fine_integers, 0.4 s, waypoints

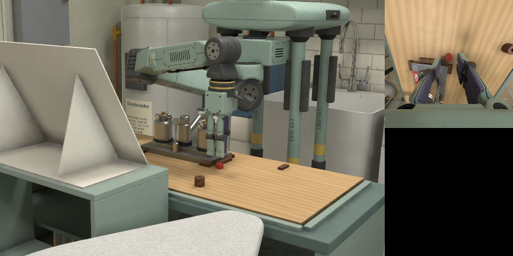R 626 179 67, 0 0 -100, 99 11 0, 36. Camera 1732 893 412, -79 -57 -22, -59 81 2
62596,17946,6721,-20999,-23367,15,3594

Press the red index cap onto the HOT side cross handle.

62597,17944,5321,-21012,-23346,9,3595
